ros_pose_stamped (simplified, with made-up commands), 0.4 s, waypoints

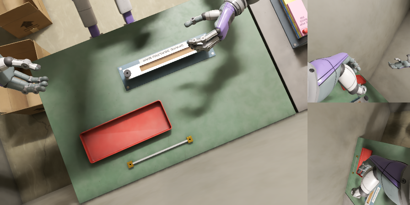R 444 -210 372, 49 86 -9, 44 -34 -83, 50, tips 15 15 124, 21 79 126, 4 80 125, -12 80 122. L 439 209 233, -19 -93 -31, -91 28 -30, 50, tips 15 -15 124, 21 -79 126, 4 -80 125, -12 -80 122. Base. Camera 649 -2 933, -8 4 -100, 38 92 1
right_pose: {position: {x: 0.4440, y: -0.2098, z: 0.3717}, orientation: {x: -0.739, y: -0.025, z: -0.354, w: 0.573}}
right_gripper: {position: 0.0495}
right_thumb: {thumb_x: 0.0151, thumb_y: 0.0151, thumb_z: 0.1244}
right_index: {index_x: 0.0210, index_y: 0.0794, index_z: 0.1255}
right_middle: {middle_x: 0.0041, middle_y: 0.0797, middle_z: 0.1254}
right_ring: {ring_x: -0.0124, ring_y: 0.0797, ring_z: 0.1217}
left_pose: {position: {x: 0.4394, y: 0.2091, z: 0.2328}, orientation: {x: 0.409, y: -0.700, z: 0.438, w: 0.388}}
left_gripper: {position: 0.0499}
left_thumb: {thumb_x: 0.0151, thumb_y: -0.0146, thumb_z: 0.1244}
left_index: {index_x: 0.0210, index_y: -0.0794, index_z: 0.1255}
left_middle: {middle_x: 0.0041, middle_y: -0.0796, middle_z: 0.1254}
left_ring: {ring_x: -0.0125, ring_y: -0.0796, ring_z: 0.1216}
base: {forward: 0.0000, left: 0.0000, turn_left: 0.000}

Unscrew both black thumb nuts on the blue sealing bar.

right_pose: {position: {x: 0.4457, y: -0.1811, z: 0.3439}, orientation: {x: -0.613, y: 0.144, z: -0.218, w: 0.746}}
right_gripper: {position: 0.0392}
right_thumb: {thumb_x: 0.0153, thumb_y: 0.0211, thumb_z: 0.1242}
right_index: {index_x: 0.0209, index_y: 0.0725, index_z: 0.1254}
right_middle: {middle_x: 0.0041, middle_y: 0.0727, middle_z: 0.1252}
right_ring: {ring_x: -0.0124, ring_y: 0.0732, ring_z: 0.1217}
left_pose: {position: {x: 0.4393, y: 0.2232, z: 0.2215}, orientation: {x: 0.229, y: -0.876, z: 0.334, w: 0.264}}
left_gripper: {position: 0.0393}
left_thumb: {thumb_x: 0.0143, thumb_y: -0.0209, thumb_z: 0.1242}
left_index: {index_x: 0.0209, index_y: -0.0723, index_z: 0.1254}
left_middle: {middle_x: 0.0041, middle_y: -0.0729, middle_z: 0.1252}
left_ring: {ring_x: -0.0125, ring_y: -0.0734, ring_z: 0.1217}
base: {forward: -0.0001, left: 0.0001, turn_left: 0.000}
